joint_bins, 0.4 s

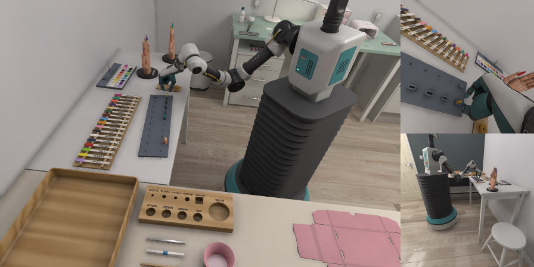R joints 30 23 104 -1 -98 38, 529 -411 840, 0 0 -100, 74 -67 0, 5, tips 15 33 124, 15 61 126, 6 44 74, -10 41 66, -21 39 60. Torso joints 247. Base. Camera 1004 558 1516, -44 -60 -66, -85 53 8

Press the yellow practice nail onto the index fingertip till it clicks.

124 129 126 131 135 127 12 128 128 128 128 128 128 128 128 128 128 128 128 128 128 128 128 128 128 128
